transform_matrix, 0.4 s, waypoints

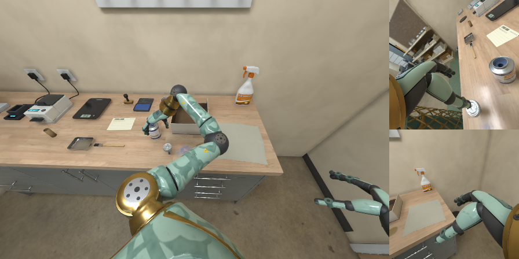R 412 -90 272, 6 74 -68, 100 -7 0, 81, tips 13 -10 103, 18 89 104, 3 90 105. L 243 437 177, -1 9 -100, 93 -35 -5, 72, tips 13 1 105, 18 -82 106, 3 -84 105. Camera 110 57 602, 44 48 -76, 73 -68 0
right matrix: 0.049 0.997 0.056 0.412 0.674 -0.075 0.735 -0.090 0.737 0.002 -0.676 0.272; gripper: 0.081; thumb: 0.013 -0.010 0.103; index: 0.018 0.089 0.104; middle: 0.003 0.090 0.105
left matrix: 0.355 0.935 -0.015 0.243 0.932 -0.352 0.088 0.437 0.077 -0.045 -0.996 0.177; gripper: 0.072; thumb: 0.013 0.001 0.105; index: 0.018 -0.082 0.106; middle: 0.003 -0.084 0.105

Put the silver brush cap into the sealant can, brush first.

right matrix: 0.048 0.997 0.058 0.412 0.674 -0.075 0.735 -0.090 0.737 0.003 -0.675 0.272
left matrix: 0.260 0.966 -0.002 0.245 0.966 -0.260 0.003 0.415 0.002 -0.003 -1.000 0.146; gripper: 0.060; thumb: 0.013 -0.003 0.104; index: 0.018 -0.080 0.106; middle: 0.003 -0.080 0.105
